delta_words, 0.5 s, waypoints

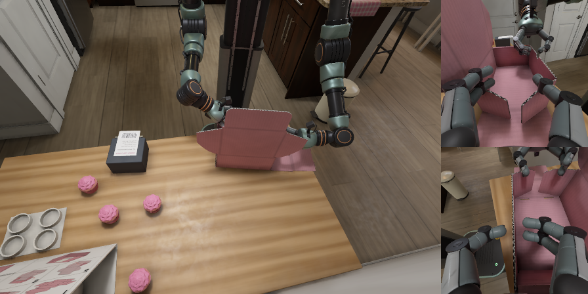R 110 641 578, 79 61 -2, -3 0 -100, 24, tips 0 -21 129, 12 20 130, -12 20 130. L 245 630 503, -98 17 6, 8 11 99, 65, tips 0 40 146, 12 -43 147, -12 -42 147. Base. Camera 1506, 5 81 59, 100 -6 0

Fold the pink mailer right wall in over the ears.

R right 10 down 21 tipaway 0 close 1i500500500m500500500 L down 8 away 3 tipaway 1 open 5t500505500i500500500m500498500 B500500500
